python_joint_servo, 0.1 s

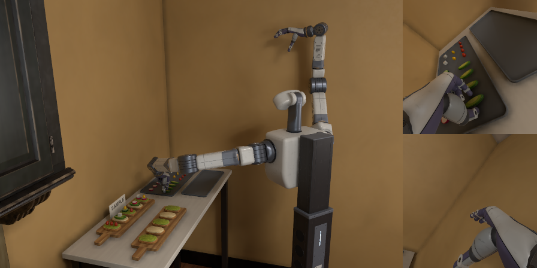R joints 148 19 -29 47 67 -102 11, 377 -179 867, 58 37 -73, 63 36 69, 96, tips 15 -12 123, 21 106 124, 4 106 125, -13 107 122, -28 104 102. L joints 74 71 -90 62 127 -55 -66, 565 530 21, 0 0 -100, -75 66 0, 16, tips 15 -25 124, 16 -69 125, 6 -43 74, -10 -40 66, -21 -39 60. Torso joints 694. Base. Camera -1286 1208 871, 86 -44 -25, -45 -89 -2
right.servo_j([2.576, 0.331, -0.508, 0.813, 1.177, -1.784, 0.191])
right.gripper.move(0.096)
right.move_thumb(0.015, -0.012, 0.123)
right.move_index(0.021, 0.106, 0.124)
right.move_middle(0.004, 0.106, 0.125)
right.move_ring(-0.013, 0.107, 0.122)
right.move_little(-0.028, 0.104, 0.102)
left.servo_j([1.299, 1.242, -1.570, 1.084, 2.225, -0.952, -1.152])
left.gripper.move(0.016)
left.move_thumb(0.015, -0.025, 0.124)
left.move_index(0.016, -0.069, 0.125)
left.move_middle(0.006, -0.043, 0.074)
left.move_ring(-0.010, -0.040, 0.066)
left.move_little(-0.021, -0.039, 0.060)
torso.move(0.694)
base.move(0.000, 0.000, 0.000)

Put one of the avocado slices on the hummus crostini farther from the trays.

right.servo_j([2.575, 0.330, -0.508, 0.813, 1.176, -1.782, 0.190])
left.servo_j([1.288, 1.235, -1.568, 1.073, 2.231, -0.948, -1.163])
left.gripper.move(0.009)
left.move_thumb(0.015, -0.030, 0.124)
left.move_index(0.016, -0.065, 0.125)
left.move_little(-0.021, -0.039, 0.059)
